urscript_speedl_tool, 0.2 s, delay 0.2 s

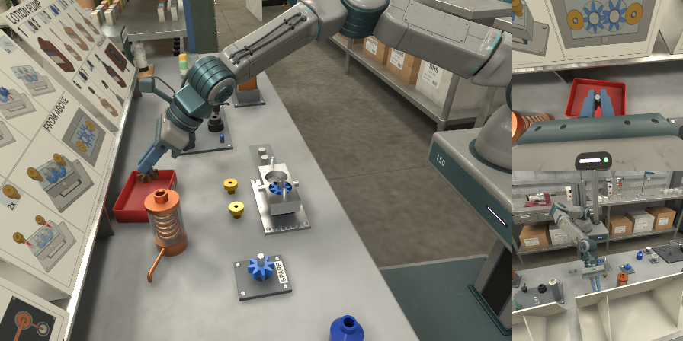R -242 405 611, -68 72 -12, -18 0 98, 10. Base. Camera 1296, -2 57 82, 100 4 0

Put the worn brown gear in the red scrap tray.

speedl(in_tool([-0.066, 0.000, 0.069, -0.01, -0.01, -0.01]), a=5)
rq_move(255)
set_base([0.000, 0.000, 0.00])
